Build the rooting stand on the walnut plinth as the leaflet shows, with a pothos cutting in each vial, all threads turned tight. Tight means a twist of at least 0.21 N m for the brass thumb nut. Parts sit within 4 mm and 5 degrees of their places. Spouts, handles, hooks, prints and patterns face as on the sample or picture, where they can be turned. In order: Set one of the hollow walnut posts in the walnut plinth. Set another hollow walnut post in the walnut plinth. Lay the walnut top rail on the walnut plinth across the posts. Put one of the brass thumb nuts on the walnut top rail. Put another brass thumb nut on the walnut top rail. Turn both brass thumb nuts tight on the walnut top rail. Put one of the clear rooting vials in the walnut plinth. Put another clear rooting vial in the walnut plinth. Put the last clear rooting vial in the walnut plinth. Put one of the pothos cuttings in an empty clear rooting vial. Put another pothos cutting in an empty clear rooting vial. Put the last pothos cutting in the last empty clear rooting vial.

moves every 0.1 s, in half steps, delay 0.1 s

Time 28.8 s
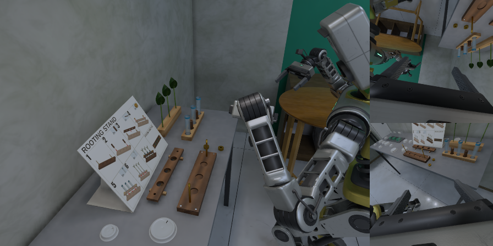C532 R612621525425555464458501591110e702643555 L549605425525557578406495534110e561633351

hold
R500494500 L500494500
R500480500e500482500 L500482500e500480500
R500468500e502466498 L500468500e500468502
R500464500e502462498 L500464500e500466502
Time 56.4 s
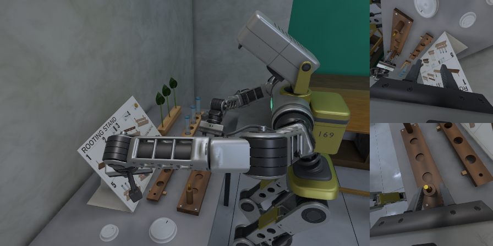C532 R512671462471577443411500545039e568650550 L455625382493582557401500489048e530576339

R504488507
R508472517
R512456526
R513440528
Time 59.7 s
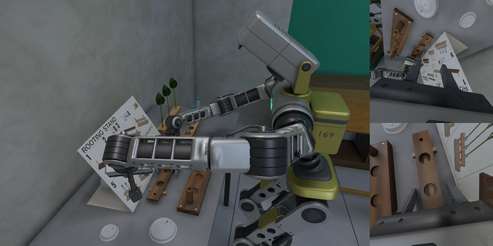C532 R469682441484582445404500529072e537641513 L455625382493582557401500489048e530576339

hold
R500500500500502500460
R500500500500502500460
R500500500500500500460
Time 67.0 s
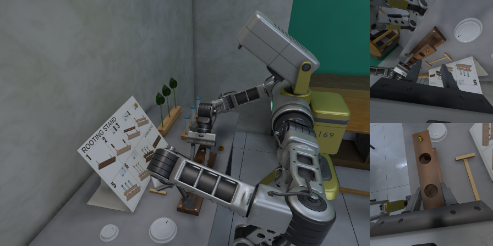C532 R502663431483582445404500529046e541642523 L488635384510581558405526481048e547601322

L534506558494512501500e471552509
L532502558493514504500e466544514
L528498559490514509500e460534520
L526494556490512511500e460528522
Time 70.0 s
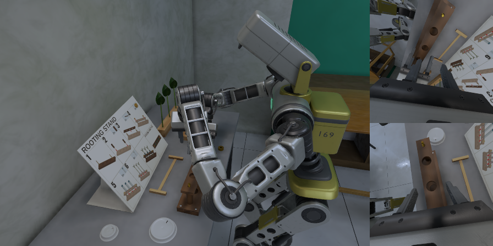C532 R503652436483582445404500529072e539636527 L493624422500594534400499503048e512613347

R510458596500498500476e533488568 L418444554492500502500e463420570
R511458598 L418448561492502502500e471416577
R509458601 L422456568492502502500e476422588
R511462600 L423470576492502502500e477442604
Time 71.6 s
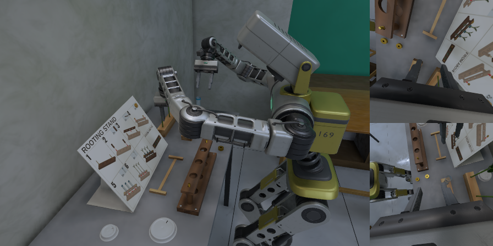C532 R513617519484582445404500528048e575618568 L476639479500599510400499509048e498598407

R500492518e507486504 L588572522494502499500
Re502494501 L589568518494502499500
L592566513494502499500
L593562511494502499500
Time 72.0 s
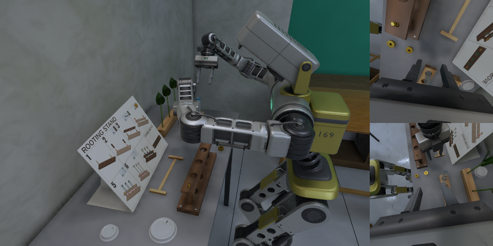C532 R513615525484582445404500528048e577614569 L494655484500600505401499510048e499605410

L584560507494502499500
L565562505
L542556502498502499500
L519538502
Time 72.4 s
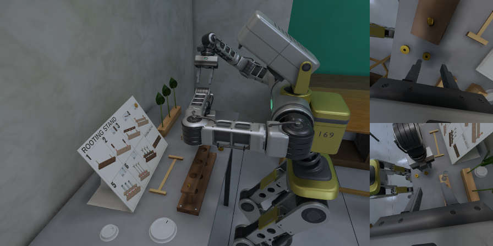C532 R513615525484582445404500528048e577614569 L511668486500600500401500512048e500611415

L506520501
hold
hold
hold
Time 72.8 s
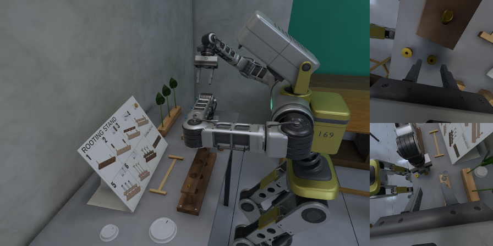C532 R513615525484582445404500528048e577614569 L514673486500600500401500512048e500614416

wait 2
L500504498
L500510498
L500522498
L500532498
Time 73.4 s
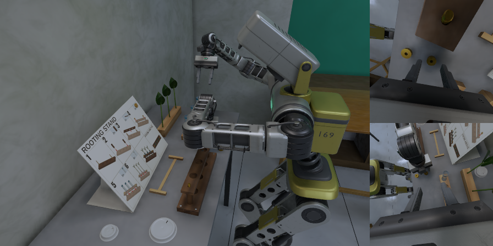C532 R513615525484582445404500528048e577614569 L514675486500600500401500512048e500614415

L500538500
L500536500
L500526500
L500512500
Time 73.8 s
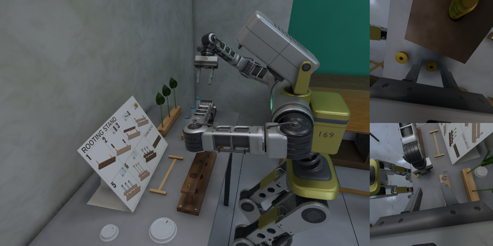C532 R513615525484582445404500528048e577614569 L514682486501600500401501512048e501618416

L500504500
hold
hold
L500500500500500502460
L500500500500500502460
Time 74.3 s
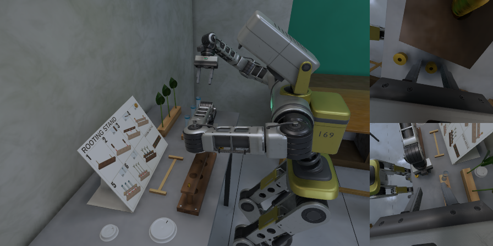C532 R513615525484582445404500528048e577614569 L514683486500600500401500512048e501619416

L500500500500500500460
L500500500500500498490
L500500500500500500490
L500500500500500500490
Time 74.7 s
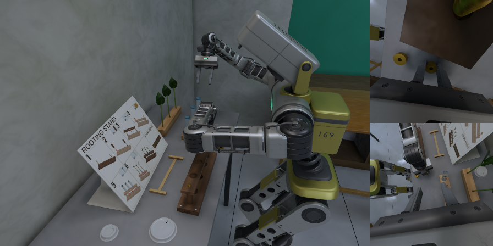C532 R513615525484582445404500528048e577614569 L514683486500600500401500512027e501619416

hold
hold
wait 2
L500494500
L500484500
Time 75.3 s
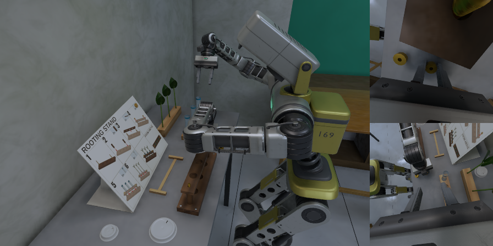C532 R513615525484582445404500528048e577614569 L514683486500600500401500512027e501619416

L498464499500498500500
L491448496500496500500
L472446484498490500500
L451456468498484500500
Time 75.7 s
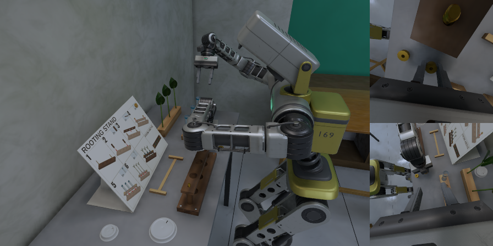C532 R513615525484582445404500528048e577614569 L513677486500600500401500511027e500615415

L435472450500476500500
L427482437500472500500
L431484424500468500500
L439482416500466500500
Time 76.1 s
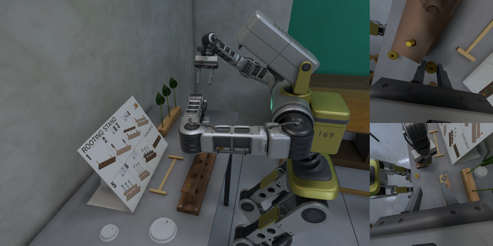C532 R513615525484582445404500528048e577614569 L501670476500600500400500495027e498611404

L450476409500468500500
L457470407500468500500
L465468405498468500500
L471466402498468500500
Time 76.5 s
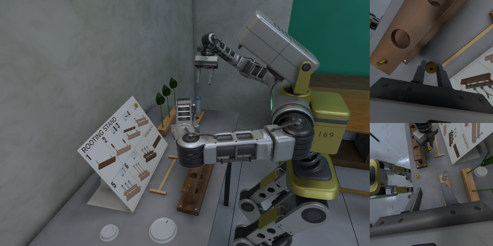C532 R513615525484582445404500528048e577614569 L489665457500600500404500471027e497609385

L475464401500468500500
L477460403500468500500
L483460403498470500500
L488458406498470500500
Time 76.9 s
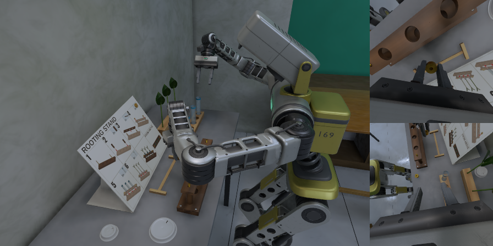C532 R513615525484582445404500528048e577614569 L484657436500600500414500449027e501606366

L492462415500472498500
L494468430500478498500
L496478456500486500500
L499490478
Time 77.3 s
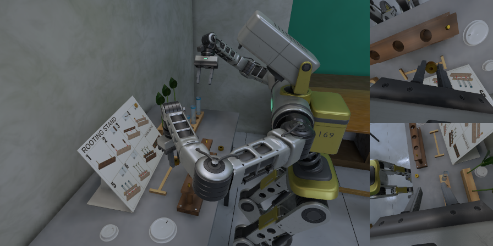C532 R513615525484582445404500528048e577614569 L482649418500600500426500433027e509603352

L501498494498498500500
hold
L500500500
hold
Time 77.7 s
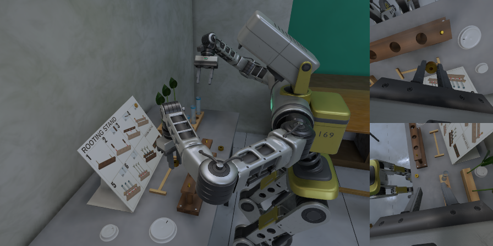C532 R513615525484582445404500528048e577614569 L481648416500600499428499431027e510603350

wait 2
R501504498
R504512491504498499500
R511530477510494500500
R517548461516490498500
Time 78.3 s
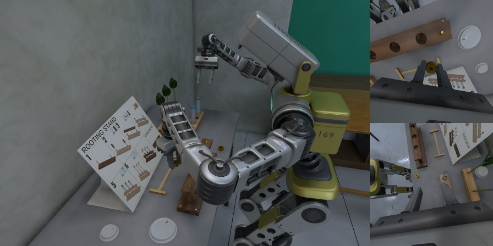C532 R514616524484583446404500528048e577615569 L481648415500600499428499431027e510603350

R522566447520488497500
R525576439524488496500
R528580436526486498500
R528580436526486498500
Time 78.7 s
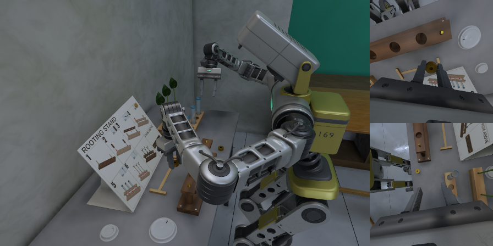C532 R518629514490590457402498520048e576618569 L481648415500600499428499431027e510603350

R528580436526486496500
R528578436526486496500
R528578438528486495500
R526578438526486498500e447508465
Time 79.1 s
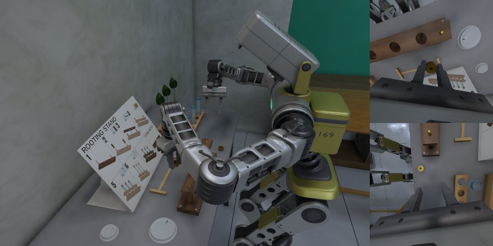C532 R524646500495597475400497509048e569623564 L481648415500600499428499431027e510603350

R526578436526486498500e441500460
R525576441524486496500e438494455
R520572454520488497500e451506458 L500500500e502494500
R513564470512492499500e472518470
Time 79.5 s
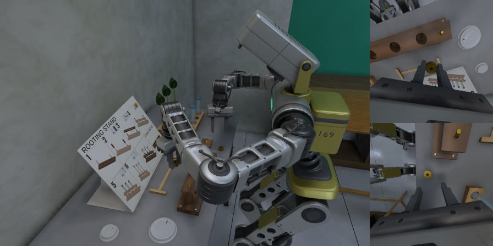C532 R529663487499600494400499498048e556624555 L481648415500600499428499431027e510603350

R507544486
R501524496502500500500
hold
R500502500
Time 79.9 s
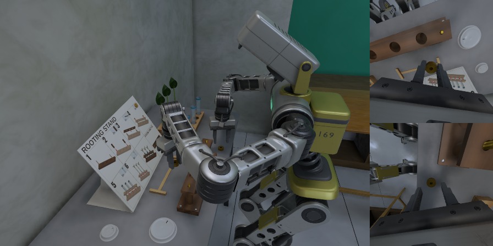C532 R531673483500600500400500495048e552627551 L481648416500600499428499431027e510602350

hold
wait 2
R500504500
R500510500
R500522500
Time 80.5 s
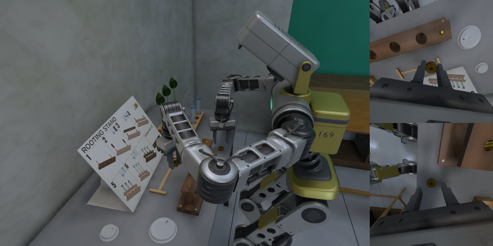C532 R531673483500600500400500495048e552627551 L481648415500600499428499431027e510602350

R499532502
R499538502
R500536500
R500526500
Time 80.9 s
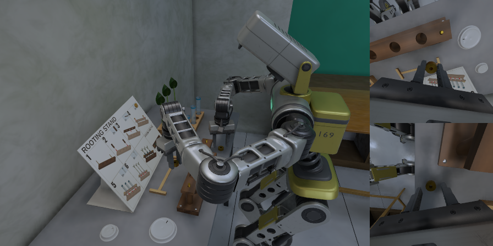C532 R531680483500600500400500495048e554630551 L481648415500600499428499431027e510602350

R500514500
hold
hold
R500500500500500500460
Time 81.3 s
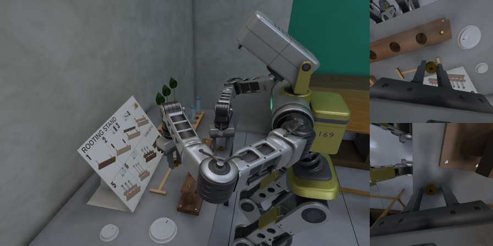C532 R531683483500600500400500495048e554632551 L481648415500600499428499431027e510602350

R500500500500500500460
R500500500500500500463
hold
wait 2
R500492500 L496502499500498500500
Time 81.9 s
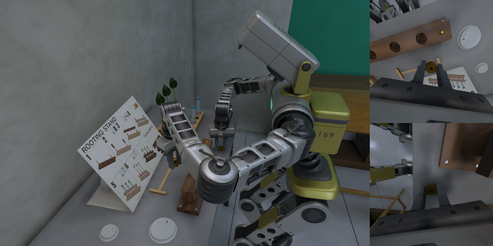C532 R531683483500600500400500495026e554632551 L481648415500600499428499431027e510602350

R500482500 L490504494500494500500
R496460499500498500500 L482510486500486500500
R490442500500494500500 L480512476500476500500
R469442499500484500500 L498510466500468500500
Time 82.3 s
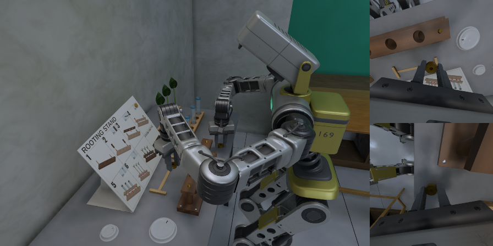C532 R530677483500600500400500494026e553630551 L479649414500600499433500426027e510603350

R448454498500474500500 L523504460500466500500
R439462494500468500500 L551498457500464500500
R438462492500464500500 L570496457500464500500
R450452487500460500500 L571500461500466500500
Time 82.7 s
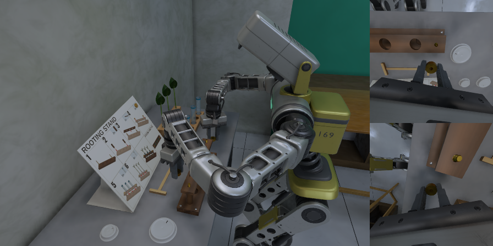C532 R520668482500600500403500474026e549624548 L485650405500600500454500411027e516604343

R462440478500460500500e469452474 L561504469500472500500
R472440468500460502500e468442471 L541506482500482498500
R480448458500462502500e469452464 L522504491500492498500
R487462452498464500500e469468456
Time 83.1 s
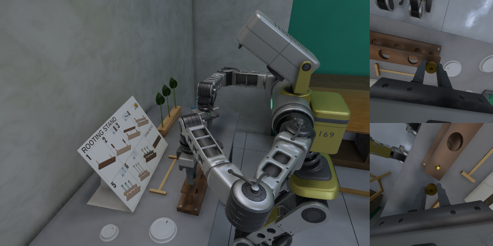C532 R512656477500600500415500447026e542614543 L497651399500600500470500405027e525604334

R490474451500470500500 Le501500498
R494486465500480500500
R497494480500490500500
R501502494
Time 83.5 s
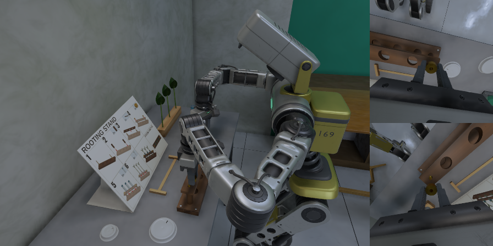C532 R510651468500600500427500432026e536608534 L497651399500600500471500404027e526604334

hold
L500500500
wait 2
R505500495 L492502502500498500500
R508502492 L484506504
R511508487 L484514504
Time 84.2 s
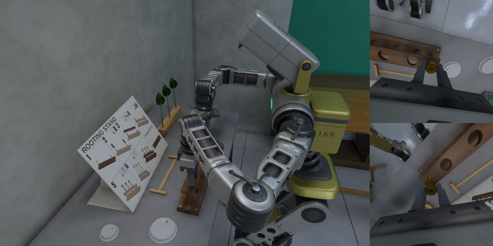C532 R510651467500600500427500432026e536609534 L496651399500600499471500404027e525604334

R511514487 L490522502
R508518492 L496524501
R503518497 L498520500
R500518500 L500520500
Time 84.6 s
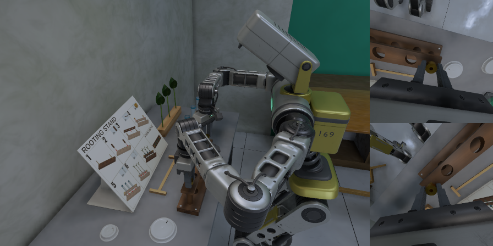C532 R513654465500600500427500432026e535610532 L494655400500600499471499404027e524605335

R498518500 L500524500502500500500
R498514500
R500508500 L502504500
hold
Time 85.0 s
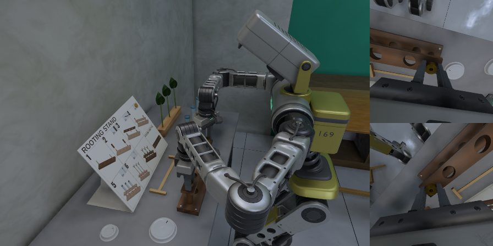C532 R513657465500600500427500432026e536612533 L494657400499600500471500404027e525606334

hold
R498506500500530500500 L500504500500528498500
R500506500500564500500 L500504498500558498500
R500506500500592500500 L500504498500586500500
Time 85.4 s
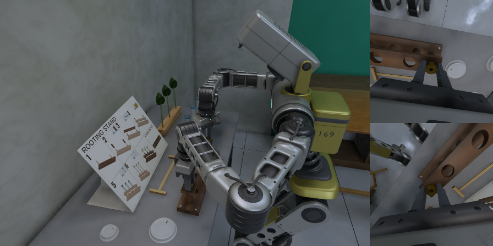C532 R513657465500600500418500443026e536612532 L494657400500600500459500409026e525606335

R500506500500608500500 L498504499500604500500
R500506498500614500500e500504502 L498504499500612500500e498496500
R500506498500616500500 L498504500500614500500
R499506496500616500500 L496504501500616500500
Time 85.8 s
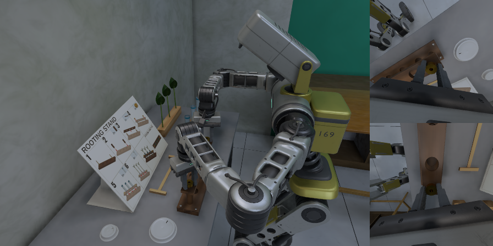C532 R513657465500600500401500516026e536612533 L494657399500600500408500460026e525606334

R497506497500616500500 L497504503500616500500
R497506497498616500500 L497504503500614500500
R497506497498616500500 L497504503500614500500
R495506497498616500500e500506500 L497504505500616500500e495496503
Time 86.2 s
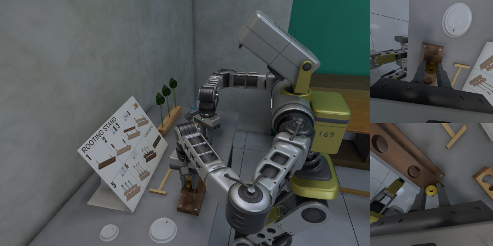C532 R513657465500600500446500584026e536613532 L493657399500600500409500541026e525607335

R495506497500616498500 L497504505500616500500
R495506497500616498500 L499504506500616500500
R493506497498616500500 L499504506500614500500
R493506497498616500500 L501504506500614500500
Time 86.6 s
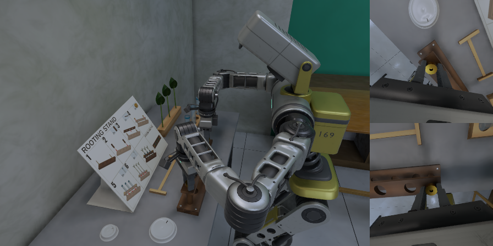C532 R513657465501600500525499597026e535613532 L493658400500600500468500595026e524607335

R493506497498616500500 L501504506500616500500
R492506500500618500500 L501504506500616500500e497496503
R492506500500614500500 L503504505500612500500
R492506500500602502500 L503504505500598500500
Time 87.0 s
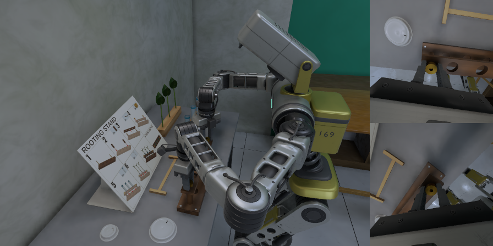C532 R513657465501600500589499546026e536614532 L493658400500600500548500588026e524607335

R492506502500584502500 L503504505500576498500
R492506502500550502500 L503504505500544498500
R494508501500520502511 L503504503500518498511
hold
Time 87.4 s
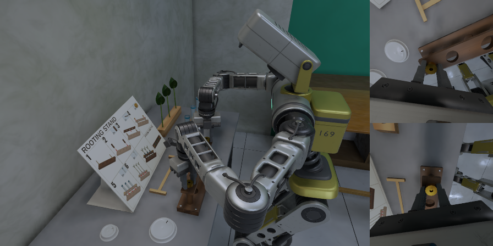C532 R513657465500600500600500499026e536615532 L493658400500600500581500558026e524607335

R494506501
hold
hold
hold
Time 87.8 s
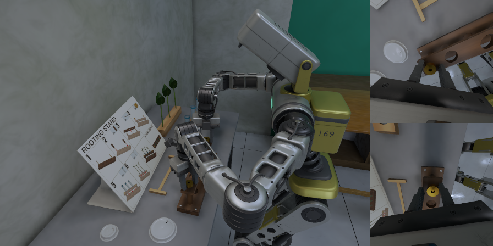C532 R512658465500600500600500498037e536615532 L493658401500600500582500557037e523607336

R500500500500458500500 L500500500500458500500
R502500500500416500500 L500500500500416502500
R500500500500394500500 L500500500500394500500
R500500500500388500500e498496500 L500498500500390500500e500494500
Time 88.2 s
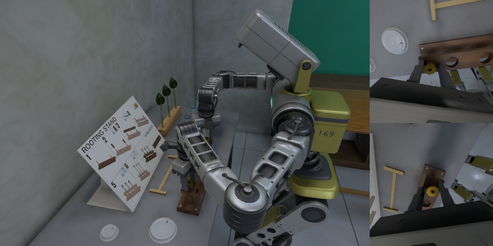C532 R512658465500600500593500536037e536614532 L493658401500600500554500584037e524607335

R500500500500386500500 L500498500500386500500
R502498500500386500500 L500498500500386500500
R500496500500386500500 L500498500500386500500
R500500500500386500500 L500500498500386500500
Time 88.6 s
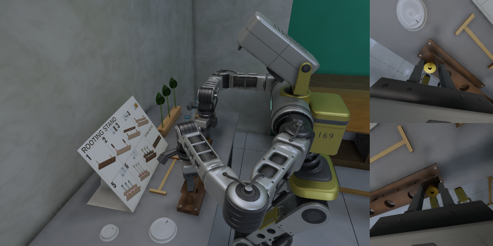C532 R512658465500600500536500593037e535614532 L493658401500600500475500597037e524607335

R500500500498386500500 L500500498500384500500
R502500500499386502500 L500500500500384500500e500496500
R502500500500386502500 L500500500500386500500
R500500500500384500500 L500500500500386500500
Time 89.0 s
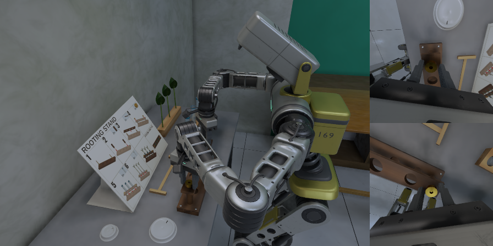C532 R512657465500600500455500589037e536613532 L493657401500600500411500546037e524607335

R500500498500384500500 L500500500500386500500
R500498500500386500500 L500500500500386500500e502494501
R502498500500386500500 L500500500500386500500
R500498500500386500500 L500498498500384500500
